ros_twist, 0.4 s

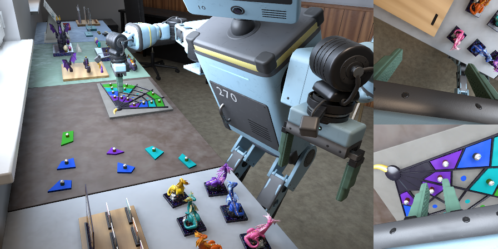R 264 -567 873, 1 0 -100, -30 -95 -1, 24. L 368 429 1050, 0 0 -100, 0 -100 0, 110. Base. Camera 834 655 1388, -55 -70 -46, -80 60 3

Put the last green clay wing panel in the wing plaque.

right_twist: {linear: {x: 0.183, y: 0.111, z: 0.005}, angular: {x: 0.00, y: 0.02, z: 0.17}}
right_gripper: {position: 0.040}
left_twist: {linear: {x: 0.000, y: 0.000, z: 0.000}, angular: {x: 0.00, y: 0.00, z: 0.00}}
left_gripper: {position: 0.110}
cmd_vel: {linear: {x: 0.000, y: 0.000}, angular: {z: 0.000}}
